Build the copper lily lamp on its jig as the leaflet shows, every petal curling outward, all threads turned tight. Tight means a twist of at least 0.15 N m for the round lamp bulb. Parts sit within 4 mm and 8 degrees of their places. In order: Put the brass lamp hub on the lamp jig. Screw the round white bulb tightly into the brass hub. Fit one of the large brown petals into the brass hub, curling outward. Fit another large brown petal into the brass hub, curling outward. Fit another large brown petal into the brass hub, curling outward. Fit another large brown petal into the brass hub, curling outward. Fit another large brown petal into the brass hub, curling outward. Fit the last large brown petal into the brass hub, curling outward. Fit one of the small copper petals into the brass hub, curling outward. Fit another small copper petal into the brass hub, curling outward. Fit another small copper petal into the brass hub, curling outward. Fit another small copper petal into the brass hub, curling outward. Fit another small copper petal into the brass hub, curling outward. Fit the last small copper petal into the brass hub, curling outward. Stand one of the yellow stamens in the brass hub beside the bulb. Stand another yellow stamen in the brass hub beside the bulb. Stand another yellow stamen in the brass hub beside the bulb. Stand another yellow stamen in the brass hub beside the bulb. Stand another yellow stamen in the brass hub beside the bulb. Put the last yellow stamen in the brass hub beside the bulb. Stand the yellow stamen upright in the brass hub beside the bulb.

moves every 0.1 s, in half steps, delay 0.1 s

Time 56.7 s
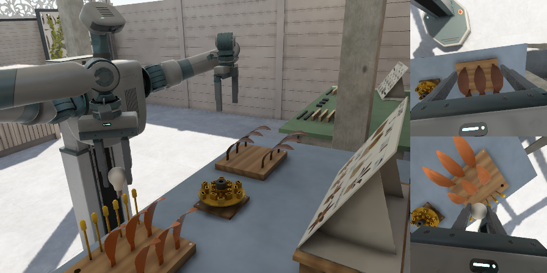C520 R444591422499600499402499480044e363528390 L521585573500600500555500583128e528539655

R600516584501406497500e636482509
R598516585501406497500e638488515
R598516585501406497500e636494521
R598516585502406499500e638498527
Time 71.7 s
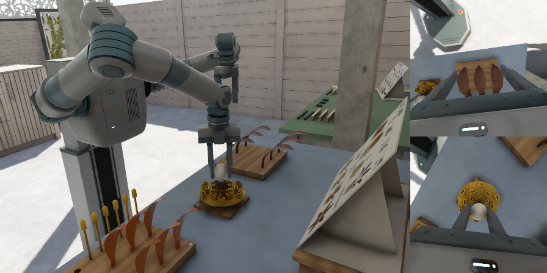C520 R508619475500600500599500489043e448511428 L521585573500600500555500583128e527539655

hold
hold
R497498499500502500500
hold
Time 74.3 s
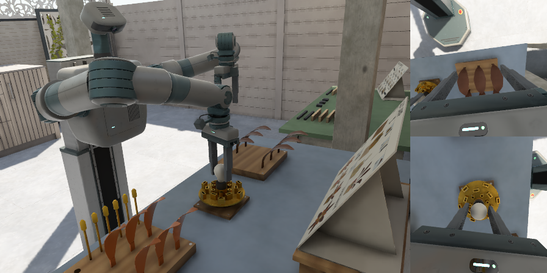C520 R508619475500600500431500573056e447528419 L521585573500600500555500583128e527539655

R497498499500354500500e500524493
R497498499500354500500
R497498499500354500500
R497498499500356500500e502522496
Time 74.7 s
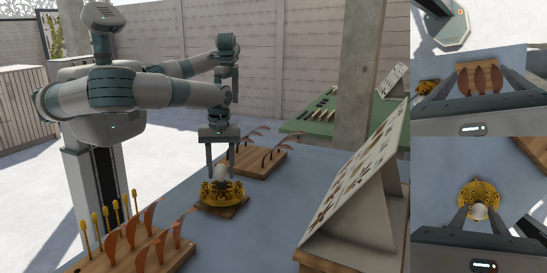C520 R508619475500600500400500500056e447531418 L521585573500600500555500583128e527539655

R497500499500356500500
R497500499500356500500
R498498501500354500500e500516496
R497498499500354500500
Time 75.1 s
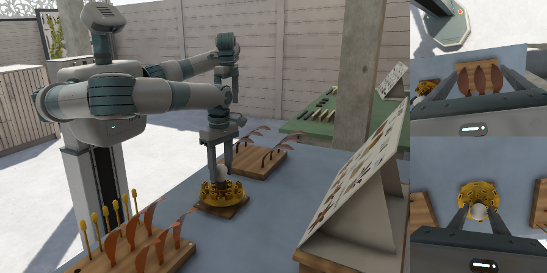C520 R508619475500600500432500427056e447535417 L521585573500600500555500583128e527539655

R497498499500354500500
R497498499500376500500
R497498499500412500500
R497498499499448498500
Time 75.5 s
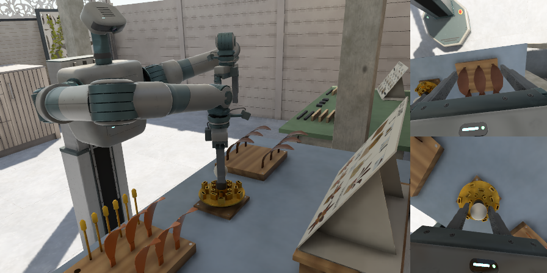C520 R508619475500600500505500400056e447538417 L521585573500600500555500583128e527539655

hold
hold
hold
hold
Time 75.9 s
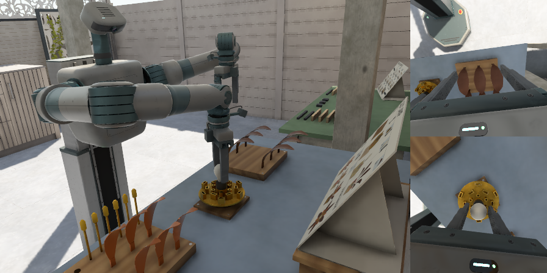C520 R508619475500600500528500404056e447538416 L521585573500600500555500583128e527539655

hold
R497500499500500500494
hold
hold
R497498499500500500494
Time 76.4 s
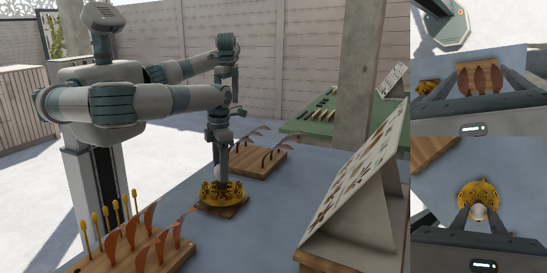C520 R508619475500600500528500404050e447539416 L521585573500600500555500583128e527539655

hold
R497498499500500500494
hold
R497498499502500499494
hold
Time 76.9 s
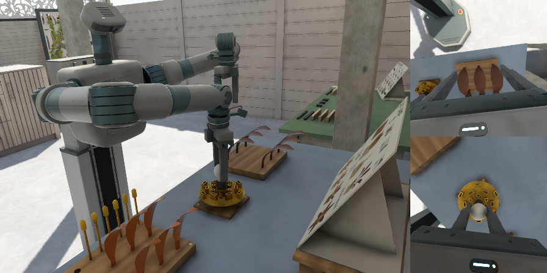C520 R508619475500600500528500404044e447539416 L521585573500600500555500583128e527539655

hold
hold
R497498499500524500500
R497498499500550500500e502492503
R497498499500588500500
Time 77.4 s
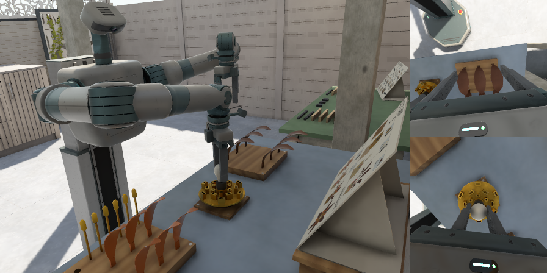C520 R508619475500600500526500403043e447539416 L521585573500600500555500583128e527539655

R497498499500616500500
R497498499500634500500e500482504
R497498499502640499500
R497498499502644499500
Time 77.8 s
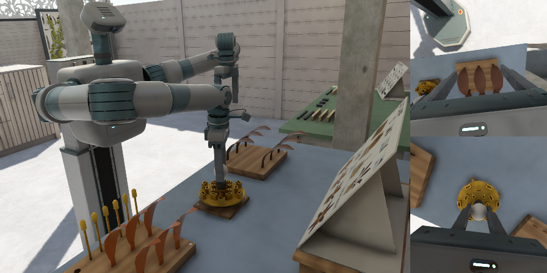C520 R508619475500600500469500405043e447536417 L521585573500600500555500583128e527539655

R497498499502644499500
R497498499502646499500e501482506
R498498501502646499500
R498498501502646499500
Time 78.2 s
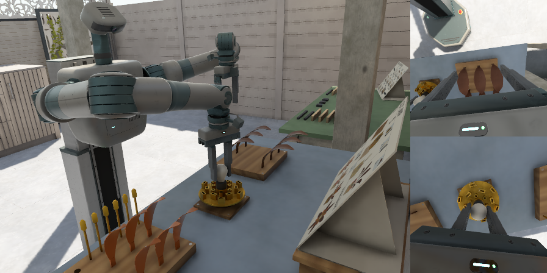C520 R508619475500600500410500457043e447534418 L521585573500600500555500583128e527539655

R498498501500644500500e502480508
R498498501500644500500
R497498499500644500500
R497498499500646500500e502476511
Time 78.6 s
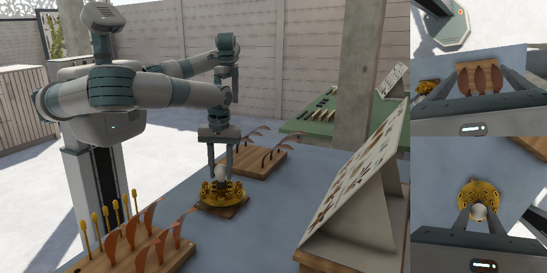C520 R508619475500600500407500537043e447530419 L521585573500600500555500583128e527539655

R497498499500646500500
R497498499500646500500
R497498499500646500500
R497498499500644500500e504472514
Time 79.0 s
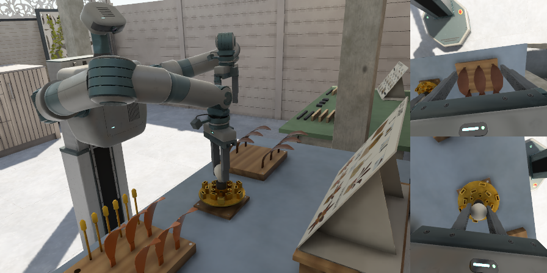C520 R508619475500600500463500593043e447526420 L521585573500600500555500583128e527539655

R499498498500644500500
R499498498500646500500
R499498498500646500500
R499498498500646500500e503466521
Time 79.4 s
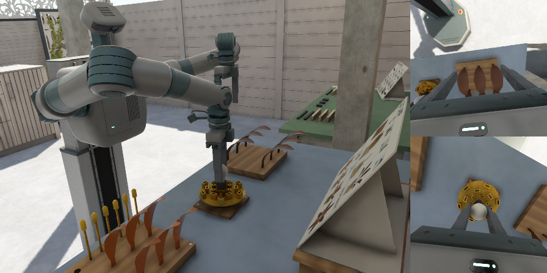C520 R508619475500600500543500590043e448521422 L521585573500600500555500583128e527539655

R497498499500646500500
R499498498500646500500
R497498499500638500500
R496498498500608500500
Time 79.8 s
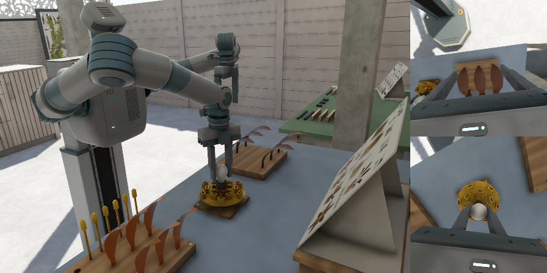C520 R508619475500600501595500530043e448515426 L521585573500600500555500583128e527539655

R496498498500570500500
R496498498498536501500
hold
hold
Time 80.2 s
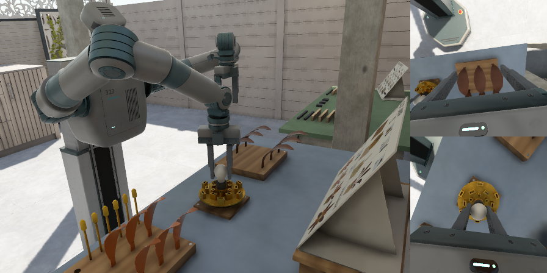C520 R508619475500600501598500481043e448512428 L522585573500600500555500583128e527539655

R497498499500502500500
hold
hold
R497498499500500500513
hold
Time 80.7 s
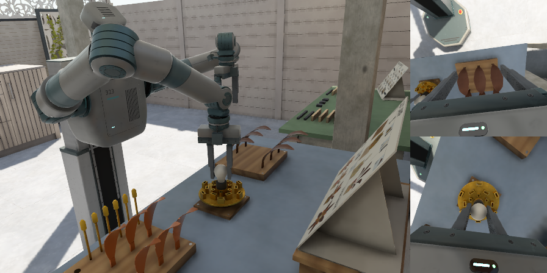C520 R508619475500600500598500479043e448511428 L521585573500600500555500583128e527539655

hold
R497498499
R497498499500488500500
R497498499500466500500
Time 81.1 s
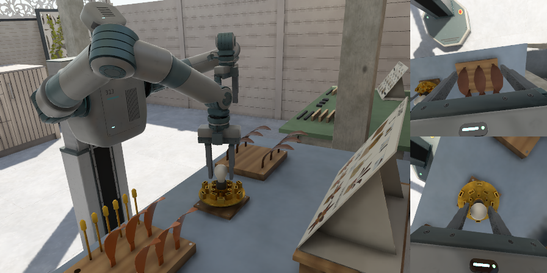C520 R508619475500600500598500479056e448511428 L521585573500600500555500583128e527539655

R497498499500432500500
R497498499500398500500e500526484
R497498499500374500500
R497498499502362499500
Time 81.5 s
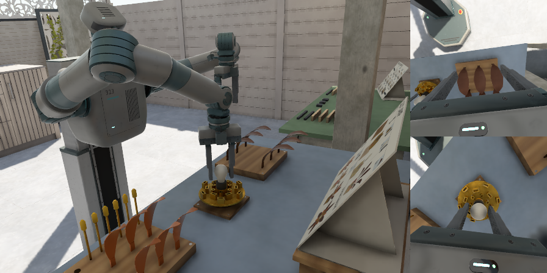C520 R508619475500600500598500519056e448514427 L521585573500600500555500583128e527539655

R497498499502358499500
R497498499501356497500
R497500499499356498500e501532486
R497498499499354498500
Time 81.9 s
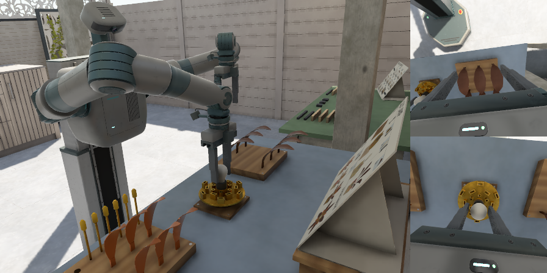C520 R508619475500600500555500584056e447520423 L521585573500600500555500583128e527539655

R498498501500354500500
R497498499500354500500
R497498499500356500500
R497500499500356500500e501528490
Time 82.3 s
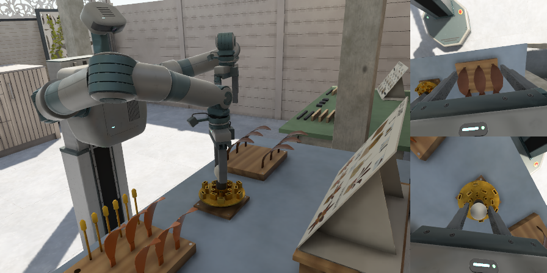C520 R508619475500600500476500597056e447525421 L521585573500600500555500583128e527539655

R497498499500356500500
R497500499500356500500
R497498499500354500500
R497500499500354500500e500524493
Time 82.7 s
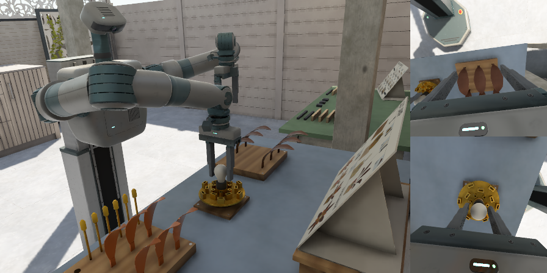C520 R508619475500600500413500549056e447529419 L521585573500600500555500583128e527539655

R497498499500354500500
R497498499500356500500
R498498501500356500500
R498500501500356500500e503520498
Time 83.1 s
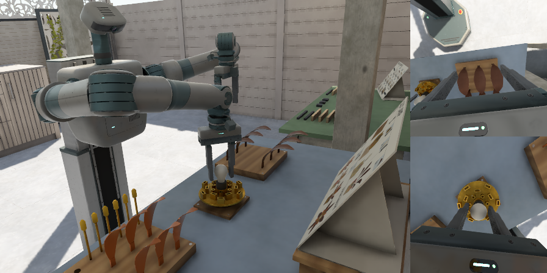C520 R508619475500600500405500469056e447533418 L521585573500600500555500583128e527539655

R497498499500368500500
R497498499502392499500
R496498500500424500500
R497498499500458500500
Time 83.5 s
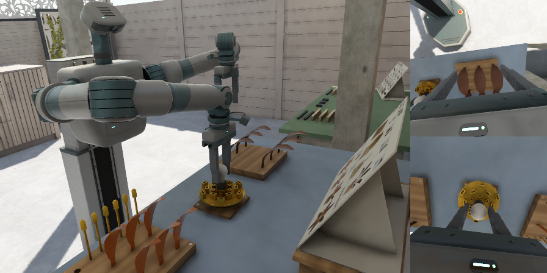C520 R508619475500600500448500415056e447536417 L521585573500600500555500583128e527539655

R497498499
hold
hold
hold
R497498499499500498494
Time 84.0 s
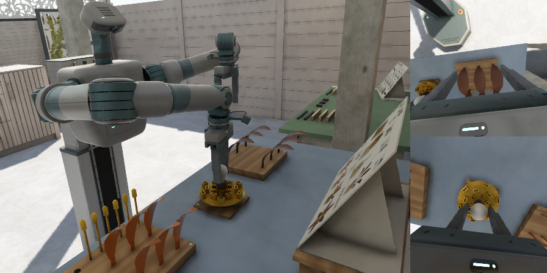C520 R508619475500600500459500409056e447537417 L521585573500600500555500583128e527539655

hold
R497498499500500500494
hold
R497498499500500500494
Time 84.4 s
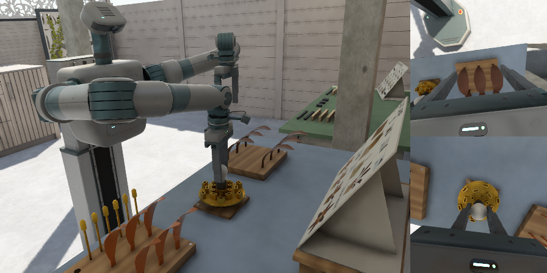C520 R508619475500600500459500409045e447536417 L521585573500600500555500583128e527539655

hold
hold
hold
R497498499502522499494
R497498499502550499500
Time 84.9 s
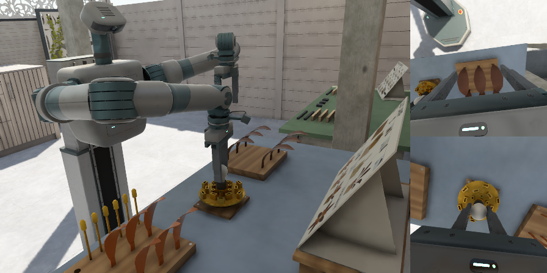C520 R508619475500600500458500409043e447537417 L521585573500600500555500583128e527539655

R497498499502588499500e499488503
R497498499500616500500
R497498499500634500500
R497498499500640500500
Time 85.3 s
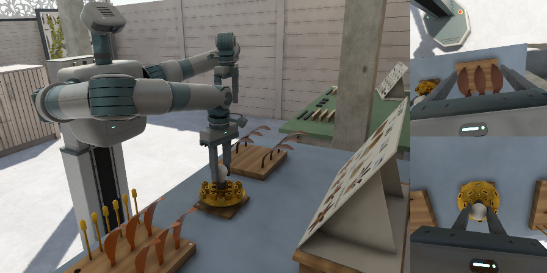C520 R508619475500600500420500440043e447535417 L521585573500600500555500583128e527539655

R497498499502644499500e501482506
R497498499500644500500
R497498499500644500500
R497498499500644500500
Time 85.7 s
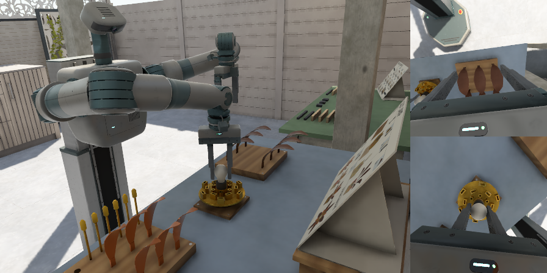C520 R508619475500600500401500516043e447532418 L521585573500600500555500583128e527539655

R497498499500646500500e502474511
R497498499500646500500
R497498499500646500500
R497498499500642500500
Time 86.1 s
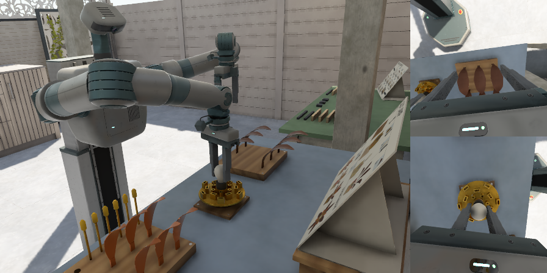C520 R508619475500600500444500583043e447528419 L521585573500600500555500583128e527539655

R497498499500622500500
R497498499500598500500
R497498499500580500500
R497498499500570500500
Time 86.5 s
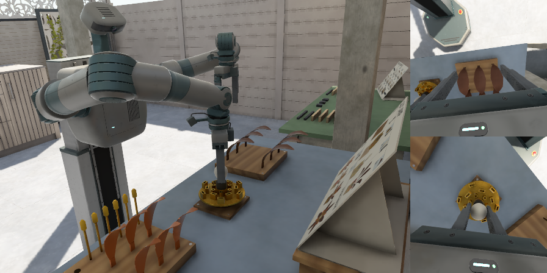C520 R508620475500600500508500600043e447525421 L521585573500600500555500583128e527539655

R497498499500568500500e504484511
R499498498500566500500
R499498498500554500500
R499498498500540500500
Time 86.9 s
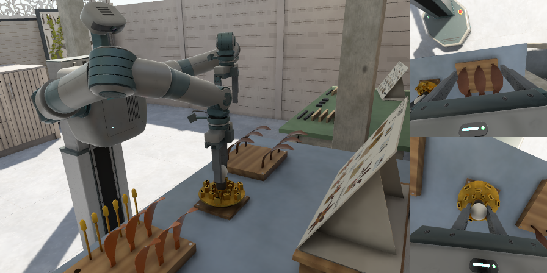C520 R507620475500600500544500590043e447522422 L521585573500600500555500583128e527539655

R499498498500530500500
R497498499500490500500
hold
hold
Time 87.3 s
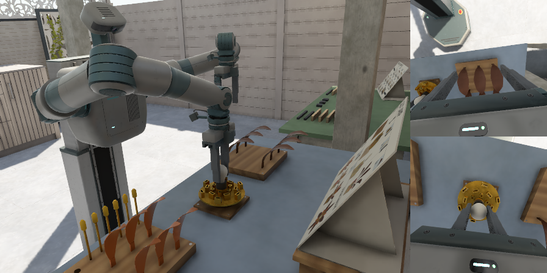C520 R508620475500600500552500585043e448521423 L521585573500600500555500583128e527539655

hold
hold
hold
R497498499500494500500
R497498499500490500500
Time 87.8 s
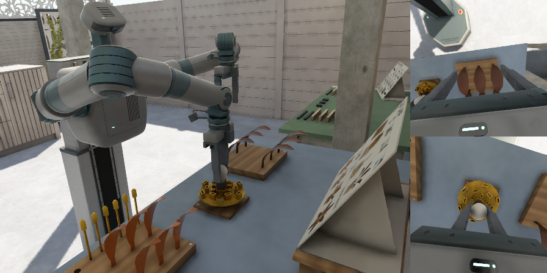C520 R508620475500600500548500588043e447522422 L521585573500600500555500583128e527539655

R497498499500486500500
R497498499500486500500
hold
R497498499500494500500
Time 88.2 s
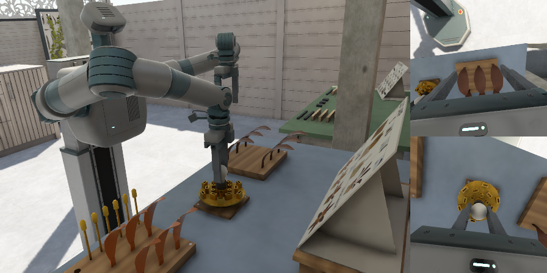C520 R508620475500600500542500591043e447522422 L521585573500600500555500583128e527539655

hold
hold
hold
R497498499500500500519
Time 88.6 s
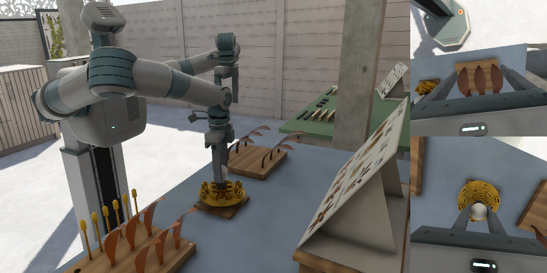C520 R508620475500600500540500592043e447522422 L521585573500600500555500583128e527539655

hold
hold
hold
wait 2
R496474500 L501508478500500500460
